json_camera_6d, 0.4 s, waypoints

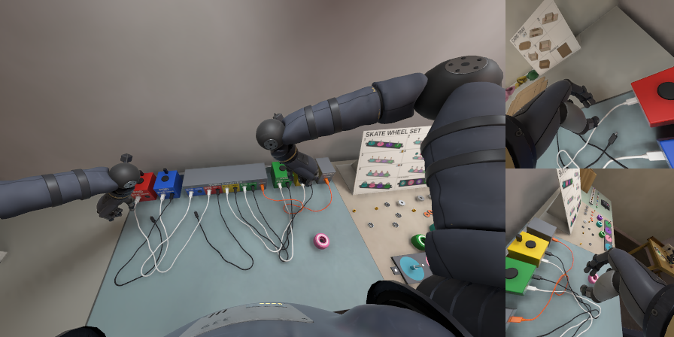R 151 33 558, 1 60 80, 99 8 -7, 25, tips 15 27 125, 24 67 125, 6 67 125, -10 41 66, -22 40 59. L -472 154 623, -1 61 79, 94 -25 21, 25, tips 15 -27 124, 23 -67 125, 6 -67 125, -10 -40 66, -22 -39 59. Base. Head -7 50. Camera 681, 0 -64 -77
{"right": {"position": [0.151, 0.033, 0.558], "rotation": [0.107, -0.795, 0.597, 0.994, 0.080, -0.072], "gripper": 0.025, "thumb": [0.015, 0.027, 0.125], "index": [0.024, 0.067, 0.125], "middle": [0.006, 0.067, 0.125], "ring": [-0.010, 0.041, 0.066], "little": [-0.022, 0.040, 0.059]}, "left": {"position": [-0.472, 0.154, 0.623], "rotation": [-0.328, -0.751, 0.573, 0.945, -0.251, 0.211], "gripper": 0.025, "thumb": [0.015, -0.027, 0.124], "index": [0.023, -0.067, 0.125], "middle": [0.006, -0.067, 0.125], "ring": [-0.010, -0.040, 0.066], "little": [-0.022, -0.039, 0.059]}, "base": [0.000, 0.000, 0.000], "head": [-0.121, 0.871]}

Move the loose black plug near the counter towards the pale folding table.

{"right": {"position": [0.152, 0.033, 0.559], "rotation": [0.107, -0.795, 0.598, 0.994, 0.081, -0.071], "gripper": 0.025, "thumb": [0.015, 0.027, 0.125], "index": [0.024, 0.067, 0.125], "middle": [0.006, 0.067, 0.125], "ring": [-0.010, 0.041, 0.065], "little": [-0.022, 0.040, 0.059]}, "left": {"position": [-0.324, 0.158, 0.623], "rotation": [-0.482, -0.702, 0.524, 0.876, -0.368, 0.311], "gripper": 0.026, "thumb": [0.016, -0.026, 0.124], "index": [0.023, -0.067, 0.125], "middle": [0.006, -0.067, 0.125], "ring": [-0.010, -0.040, 0.067], "little": [-0.022, -0.040, 0.058]}, "base": [0.000, 0.000, 0.000], "head": [-0.121, 0.872]}
